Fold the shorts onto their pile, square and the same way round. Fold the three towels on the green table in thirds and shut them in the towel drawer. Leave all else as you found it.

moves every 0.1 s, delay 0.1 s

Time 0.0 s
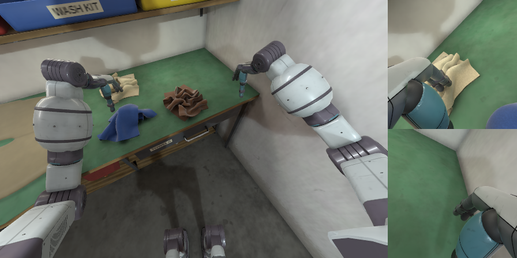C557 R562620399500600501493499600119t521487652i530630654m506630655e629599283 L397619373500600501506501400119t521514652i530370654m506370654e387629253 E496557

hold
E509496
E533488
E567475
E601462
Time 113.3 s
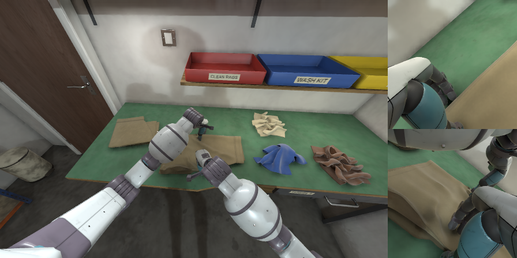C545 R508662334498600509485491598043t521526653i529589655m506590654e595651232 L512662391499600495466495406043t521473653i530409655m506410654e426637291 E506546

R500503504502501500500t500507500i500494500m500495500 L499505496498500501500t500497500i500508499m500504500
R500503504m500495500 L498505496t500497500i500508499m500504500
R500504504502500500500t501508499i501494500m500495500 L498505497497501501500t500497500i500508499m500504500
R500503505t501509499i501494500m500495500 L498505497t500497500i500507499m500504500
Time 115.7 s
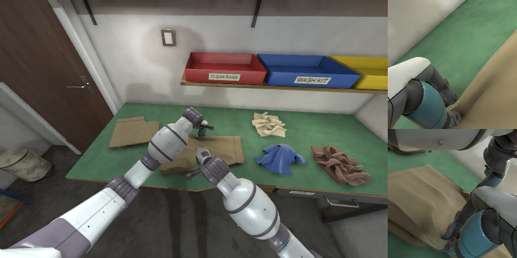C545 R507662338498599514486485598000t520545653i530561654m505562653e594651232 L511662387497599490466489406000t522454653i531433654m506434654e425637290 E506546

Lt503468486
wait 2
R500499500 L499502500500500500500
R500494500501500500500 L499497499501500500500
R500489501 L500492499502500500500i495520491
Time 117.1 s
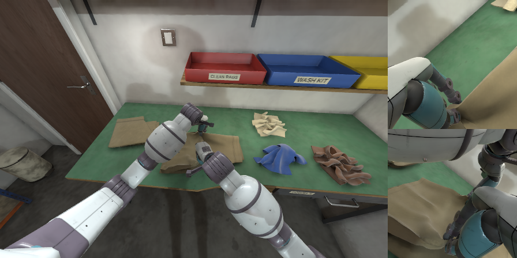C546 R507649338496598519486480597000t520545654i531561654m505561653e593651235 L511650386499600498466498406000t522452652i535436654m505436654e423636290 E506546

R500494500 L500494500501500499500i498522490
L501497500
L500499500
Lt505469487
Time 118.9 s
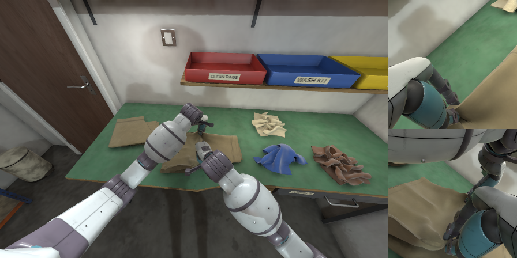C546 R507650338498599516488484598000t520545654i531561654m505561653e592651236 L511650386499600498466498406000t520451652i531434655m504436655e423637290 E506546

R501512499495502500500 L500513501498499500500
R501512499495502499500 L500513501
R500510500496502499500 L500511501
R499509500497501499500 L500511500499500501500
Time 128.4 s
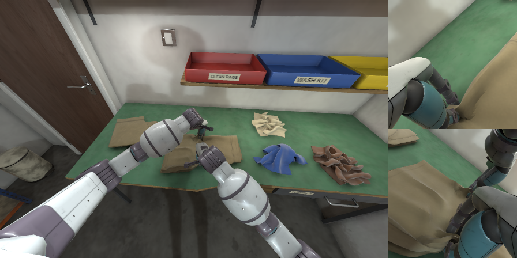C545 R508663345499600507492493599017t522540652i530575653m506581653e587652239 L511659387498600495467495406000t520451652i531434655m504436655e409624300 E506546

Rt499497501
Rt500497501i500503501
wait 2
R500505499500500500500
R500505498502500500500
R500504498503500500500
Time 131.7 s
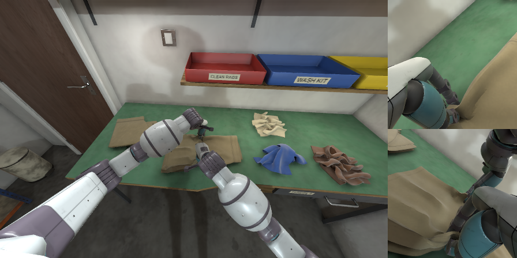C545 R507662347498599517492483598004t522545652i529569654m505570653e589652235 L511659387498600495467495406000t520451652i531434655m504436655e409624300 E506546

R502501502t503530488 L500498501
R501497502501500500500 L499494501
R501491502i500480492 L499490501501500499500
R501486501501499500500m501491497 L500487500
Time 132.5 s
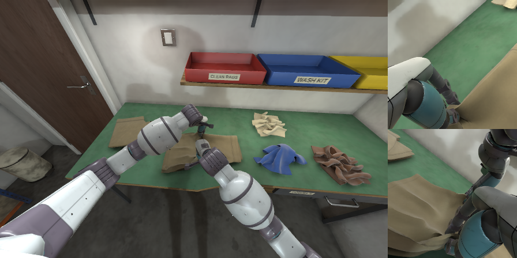C545 R508655347498598519491481598003t521546652i529569654m505569654e589652237 L511652387499600498467498406000t520451652i531434655m504436655e407622301 E506546

R500485500m501490496 L500488500501500499500
R500488500501500500500i502478491 L500489500
R500490500501500500500 L500492500
R500493500t505531487 L500494500
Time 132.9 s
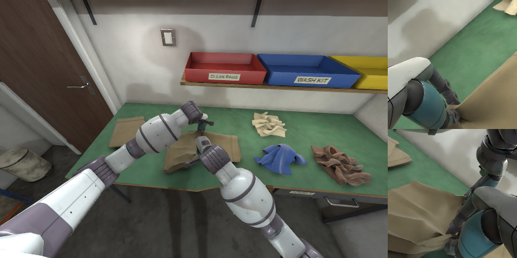C546 R508648347498598520490479597002t521546652i530569654m505569654e589651239 L511647387500600499467499406000t520451652i531434655m504436655e407620302 E506546

R500497500t504532486m502489495
hold
Rm501489495
hold
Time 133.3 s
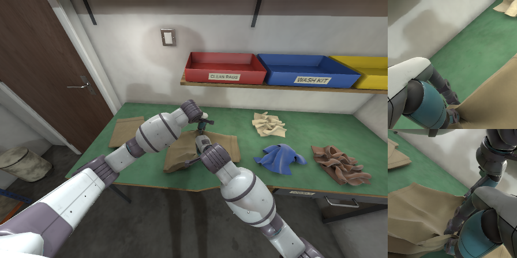C546 R508647347498598521490479597002t522546653i532568654m506569654e588651240 L511646387500600499467499406000t520451652i531434655m504436655e407620302 E506546

hold
R500494499501498499500i497479491 L500495500501500499500
R500487498503496498500e508495506 L499489499502499497500
R499481497504495497500t503533486e511493509 L497482499502499496500
R499478497505494496500m501489495 L495479498502498496500
R499476497506493496500 L494477499502498495500
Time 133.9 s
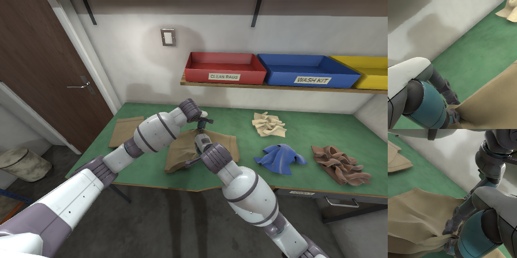C546 R508643347499597524485476596001t522546653i535566654m506569654e591649242 L510642386503600501467502405000t520451652i531434655m504436655e405620302 E506546

R499477497505493496500 L494479498502498495500
R499477497505493496500t503533486m501488495 L494479498502498495500
R499477498505493496500 L493479498502498495500
R499478498506493496500 L492480498502498495500
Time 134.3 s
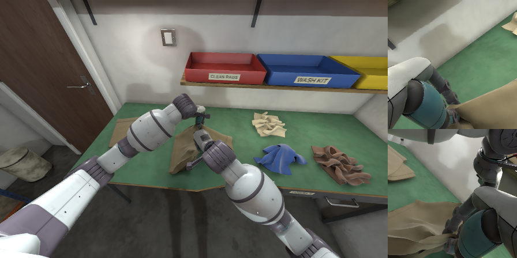C546 R507633346503595532474470592001t523546653i535566654m506569655e595647246 L508632386510599505471508405000t520451652i531434655m504436655e402619301 E506546

R499479498505493496500t503534486i494480491m501488494 L492480498502497495500e490497498
R500481498504492496500 L492481498501496495500
R500480499503491497500t503534485 L491480498500495495500
R499480499503491498500m500487494e515486514 L489480498500494496500
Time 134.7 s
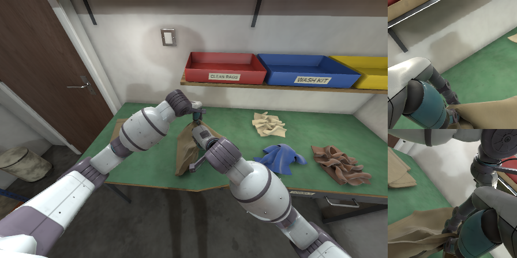C546 R507623345505592540462465586000t523546653i536566654m506568655e599643251 L505624385517598508476512404000t520451652i531434655m504436655e398618299 E506546

R499480499502491497500i492480491e514485514 L488481497500493496500
R499481499502491497500e513486514 L487481497500493496500
R498481500502490497500t502535485 L486481497500494496500
R498483500502490497500 L485483497500494496500
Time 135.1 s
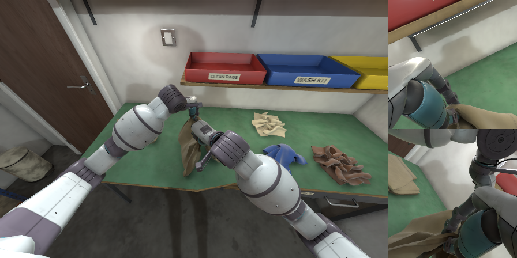C546 R507615345503590544450463578000t524546653i536565655m505567655e605637257 L500615384523597510486514402000t520451652i531434655m504436655e395618298 E506546

R499482500503491498500i492479490 L485482497500493495500
R499483499502491498500 L485484497500493496500
R499485499502491497500 L485484496500494496500
R498484500503491497500t502536484 L485485497500493496500
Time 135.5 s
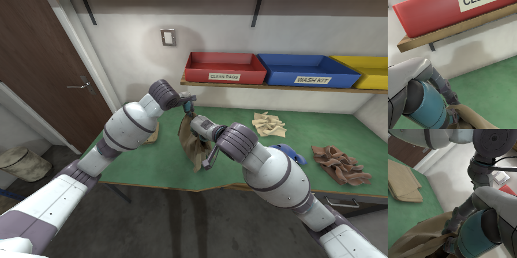C546 R506608345501588547438463570000t524546654i536566655m505567655e609632261 L494608383528595513496514401000t520451652i531434655m504436655e392618296 E506546

R498486500502491497500 L485486497501493496500
R498487501502491497500m501488494 L485487497502492496500
R498487502503491498500 L485487497502492497500
R497488503503491498500 L485489496502492497500
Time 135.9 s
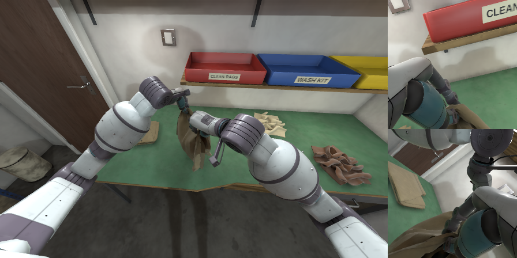C546 R505602345499586551428464559000t524546654i536566655m505567655e613626266 L488602382533593518507516402000t520451652i531434655m504436655e389618293 E506546

R497488504503491497500 L485488496502491497500e493499495
R497488505503491497500 L485489497502491497500
R497489506503491497500 L485489497502491497500
R497490507502491497500 L485491496502492497500
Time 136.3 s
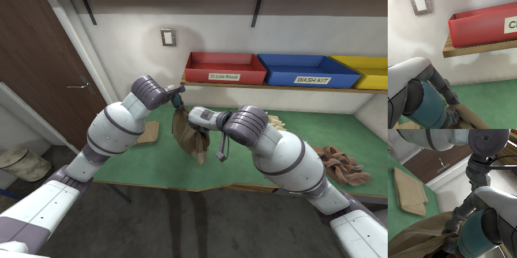C546 R503597347495584554420465548000t524546654i536566655m505566655e617620270 L481597381535590525521518404000t520451652i531435655m504436655e386619291 E506546

R497491507502491498500 L485491497503492497500
R497492507503492498500 L485492497502492497500
R497493505503493498500i493478490 L487494497502493497500
R498494504502494498500 L491495498502495498500
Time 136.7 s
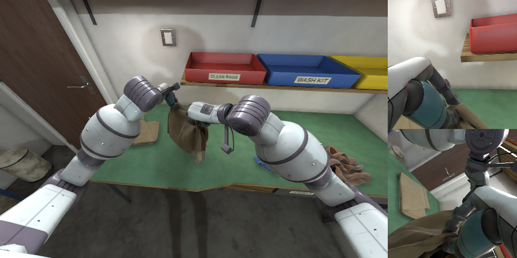C546 R502593350492582557413466536000t525546654i536566655m505566654e619615274 L475593380536588532533520408000t519451652i531435655m504436655e385620288 E506546

R498497503501496499500 L494497499501496499500
R499499502500498500500i498475488 L497498499
hold
hold
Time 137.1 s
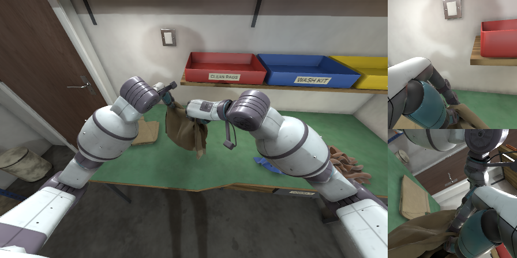C546 R501592352490581558410467530000t523548653i529568656m505566654e620613275 L472592379536586535539521410000t519451652i531435655m504436655e384621286 E506546

hold
hold
hold
hold
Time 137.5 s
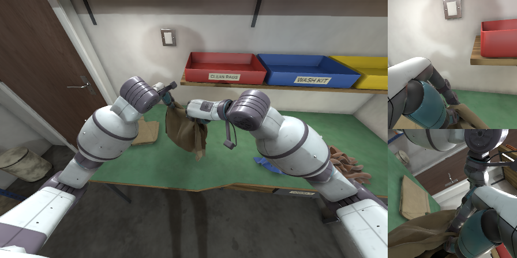C546 R501591352490581557410467530000t523548653i530568655m505566654e620613275 L472592379536586535539521410000t519451652i531435655m504436655e384621287 E506546

hold
hold
hold
hold
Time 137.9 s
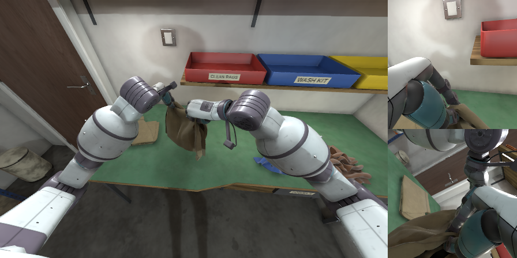C546 R501592352490581557410467530000t523548653i530568655m505566654e620613275 L472592379536586535539521410000t519451652i531435655m504436655e384621287 E506546

hold
hold
hold
hold
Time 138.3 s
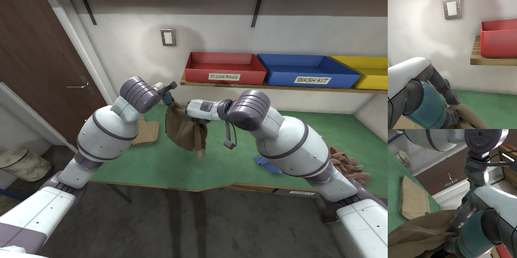C546 R501592352490581557410467530000t523548653i530568655m505566654e620613275 L472592379536586535539521410000t519451652i531435655m504436655e384621287 E506546

B500502502
B501506506
B501511511
L497500501 B502516515
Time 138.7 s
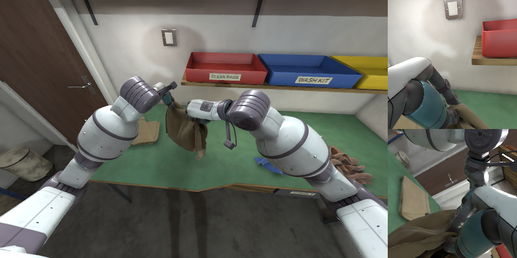C545 R501591352489581557410467530000t523548653i530568655m505566654e619613276 L472592379536586535539521410000t519451652i531435655m504436655e383621287 E506546

B502521519
R498499500 B502525523
B502528527
B503531530
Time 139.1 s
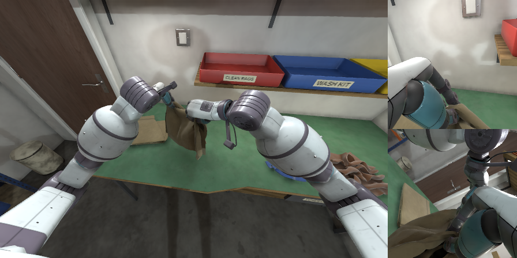C546 R501592352489581557410467530000t523548653i530568656m505566654e620613275 L472592379536586535539521410000t519451652i531435655m504436655e384621287 E506546

B503534533
B503536534
B503537536
B503538537
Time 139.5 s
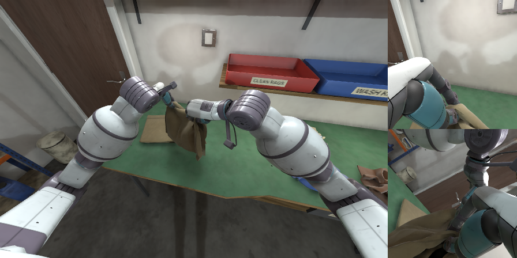C546 R501591352489581557410467530000t523548653i530568656m505566654e620613275 L472592379536586535539521410000t519451652i531435655m504436655e384621286 E506546

B503538537
B503538536
B503537535
B503535534
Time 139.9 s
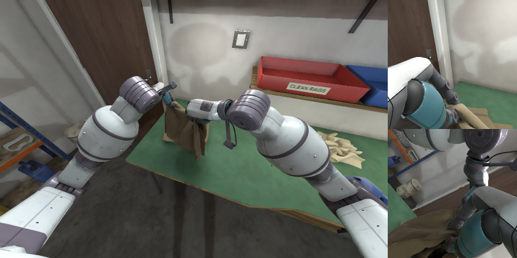C546 R501591352490581557410467530000t523548653i530568656m505566654e620613275 L472592379536586535539521410000t519451652i531435655m504436655e384621287 E506546

B502533532
B502530529
B502527525
B502523522
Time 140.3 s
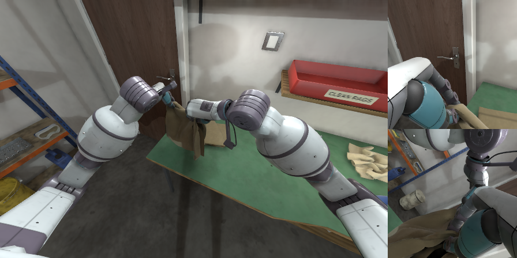C546 R501591352490581557410467530000t524548653i530568656m505566654e621613275 L472592379536586535539521410000t519451652i531435655m504436655e385621286 E506546

B502519518
B502514514
B501509509
B500504505
